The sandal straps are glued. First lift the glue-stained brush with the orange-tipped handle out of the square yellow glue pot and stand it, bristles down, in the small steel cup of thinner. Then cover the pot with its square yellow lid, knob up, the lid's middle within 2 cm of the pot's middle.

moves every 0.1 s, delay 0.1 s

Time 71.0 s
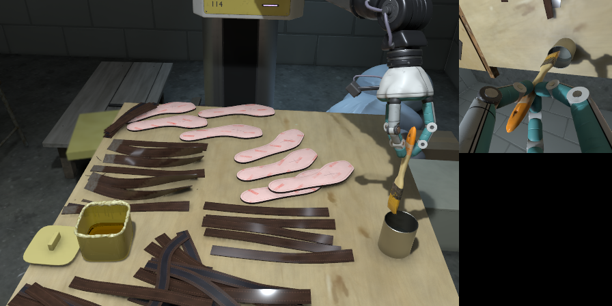C535 R581616423505589454570530565006t500488646i507504643m489506646e566562474

R517499501t500506497i500499500
R511499501500499500500
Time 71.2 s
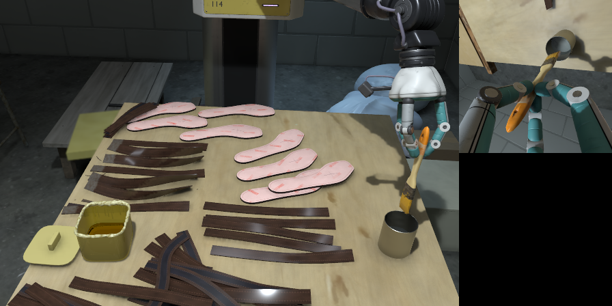C535 R586616423506589454569530566006t500488646i507504643m489506646e571562474

hold
hold
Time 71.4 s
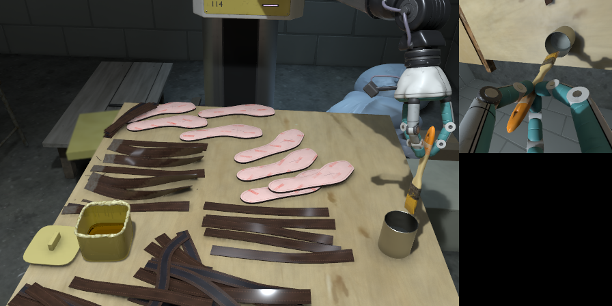C535 R588616423506589454569530566006t500488646i508504644m489506646e573562473

R500499501
hold
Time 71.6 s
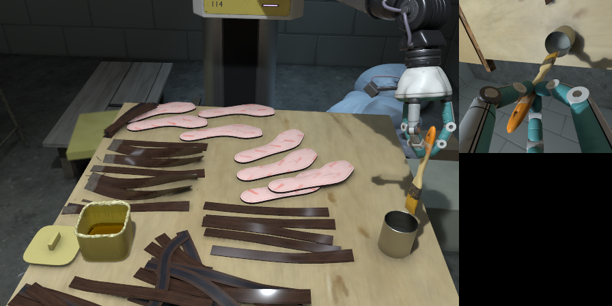C535 R588616423506589454569530566006t500488646i508503644m489506646e573562474

hold
R500503501e501504500
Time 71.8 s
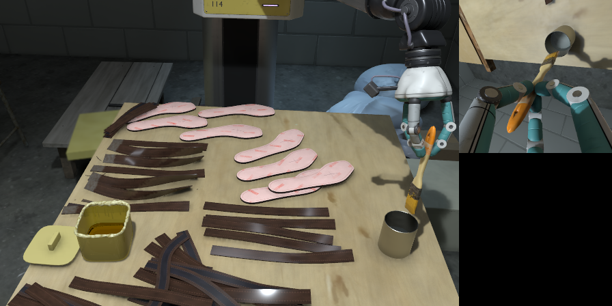C535 R588616423506589454569530566006t500488646i508503644m489506646e573562474

R500511501e501512500
R500520501e501519499
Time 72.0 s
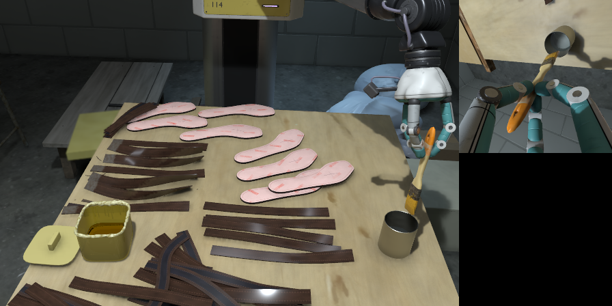C535 R588617423506589454569530566006t500488646i508503644m489506646e573562474

R500526501e501523497
R500528500e501523496
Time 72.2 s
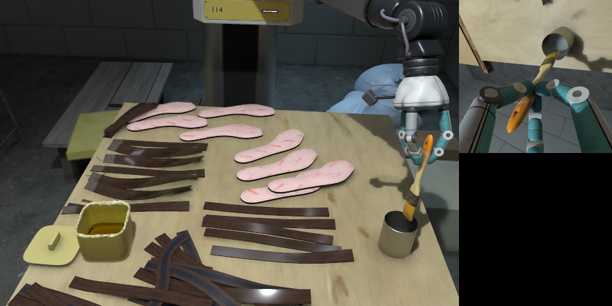C535 R588622423506589454569529566006t500488646i508503644m489506646e573566474

R500528500e501523497
R500527501e501522498
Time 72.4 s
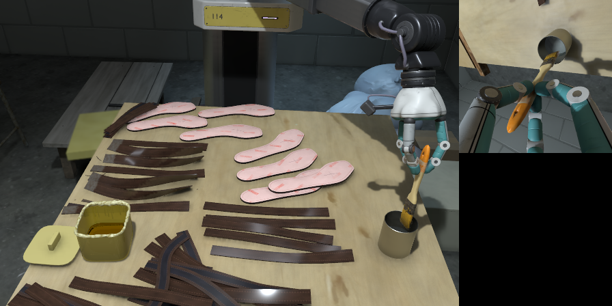C535 R588628423506589456569529567006t500488646i508503644m489506646e573571473

R500526501e501522500
R501524501e501522501
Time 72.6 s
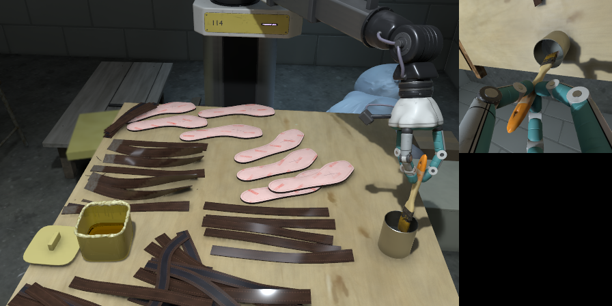C535 R588632423506590456569529567006t500488646i508503644m489506646e573576473

R501518501e501521504
R500509501e500512503
